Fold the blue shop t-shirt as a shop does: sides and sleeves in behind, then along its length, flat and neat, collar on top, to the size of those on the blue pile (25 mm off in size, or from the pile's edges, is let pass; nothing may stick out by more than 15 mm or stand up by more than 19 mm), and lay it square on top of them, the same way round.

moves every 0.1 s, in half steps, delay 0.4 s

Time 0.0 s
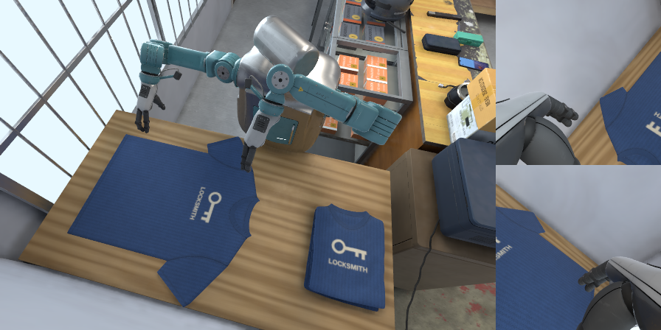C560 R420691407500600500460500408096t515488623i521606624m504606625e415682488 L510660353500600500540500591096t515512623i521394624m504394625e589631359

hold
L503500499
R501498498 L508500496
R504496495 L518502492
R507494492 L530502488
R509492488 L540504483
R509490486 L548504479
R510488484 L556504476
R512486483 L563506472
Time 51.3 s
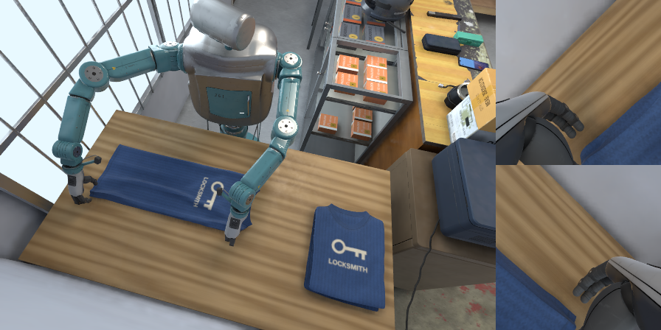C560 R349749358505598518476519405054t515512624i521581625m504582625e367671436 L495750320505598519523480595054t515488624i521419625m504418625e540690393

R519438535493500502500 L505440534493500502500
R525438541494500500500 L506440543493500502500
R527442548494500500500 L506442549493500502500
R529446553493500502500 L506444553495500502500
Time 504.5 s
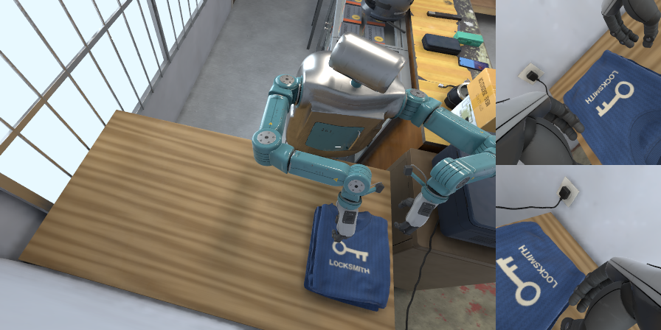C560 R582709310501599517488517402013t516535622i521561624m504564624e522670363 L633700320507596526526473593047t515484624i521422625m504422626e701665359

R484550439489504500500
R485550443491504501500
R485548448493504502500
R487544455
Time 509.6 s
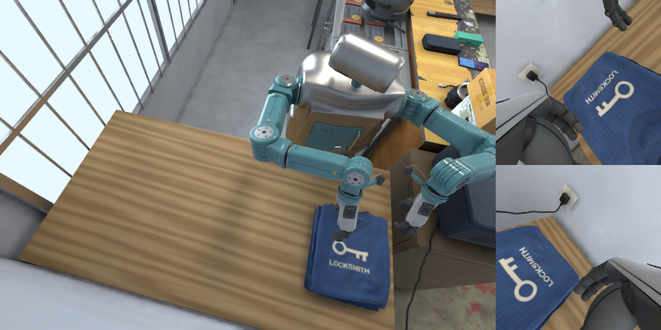C560 R580698314501598520493520402063t515508624i521586625m504586625e520666365 L633700319507596526526473593047t515484624i521422625m504422626e701665359

hold
hold
hold
hold
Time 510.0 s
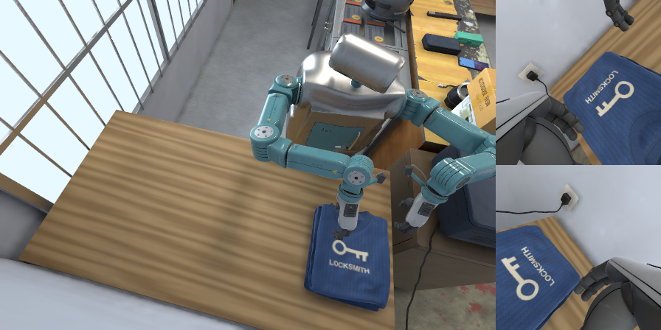C560 R580698315501598520493521402063t515508624i521586625m504586625e520666365 L633700319507596526526473593047t515484624i521422625m504422626e701665359

hold
hold
hold
hold
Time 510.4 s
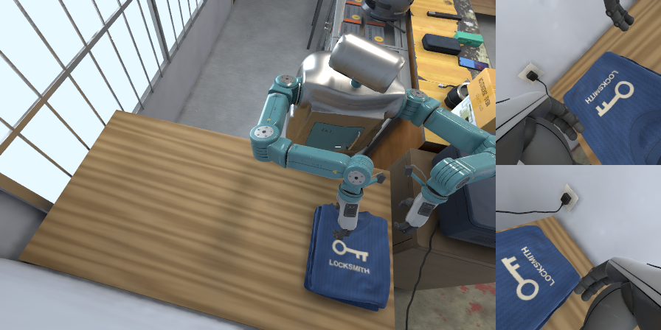C560 R580698315501598520493521402063t515508624i521586625m504586625e520666365 L633700319507596526526473593047t515484624i521422625m504422626e701665359

done
